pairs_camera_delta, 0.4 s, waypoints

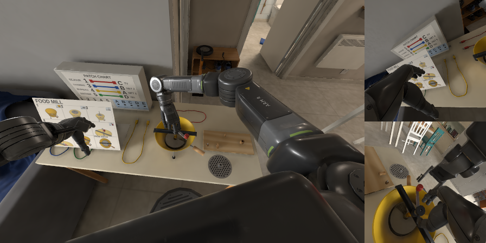R -41 24 670, -1 58 82, 38 76 -53, 42, tips 15 18 124, 24 76 126, 6 76 125, -10 40 66, -21 39 60. L -350 63 495, 0 58 81, 27 78 -56, 96, tips 15 12 123, 21 -106 124, 4 -106 125, -13 -107 122, -28 -104 102. Base. Head -16 54. Camera 1468, 0 -58 -81

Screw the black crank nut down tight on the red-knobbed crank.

R: position x=+1 y=-1 z=+1 rotation rx=-0.5 ry=-4.1 rz=-7.5 grip=+1 thumb thumb_x=+0 thumb_y=+0 thumb_z=+0 middle middle_x=+0 middle_y=+0 middle_z=+0 ring ring_x=+0 ring_y=+0 ring_z=+0 little little_x=+0 little_y=+0 little_z=+0 | L: position x=+1 y=+0 z=+0 rotation rx=+0.1 ry=+0.0 rz=+0.0 | base forward=+0 left=+0 turn_left=+0.0
